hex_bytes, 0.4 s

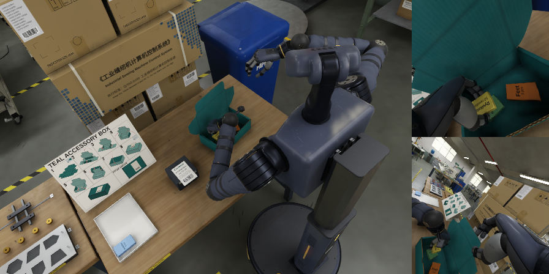R 88 866 986, -50 87 -2, -87 -50 -3, 25, tips 15 27 124, 24 67 125, 6 67 125, -10 40 66, -22 39 60. L -100 1178 914, -1 100 0, 73 0 -68, 39, tips 14 -18 124, 23 -73 125, 6 -73 125, -10 -42 56, -22 -42 51. Base. Camera 2047, -11 79 60, 99 14 0

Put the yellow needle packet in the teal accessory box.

800800800800800800BBD8008008008008008008008008008008008008008008007FA7FF9AE7F87F8800BDC800800800800800800800800800800800800800800800800800800
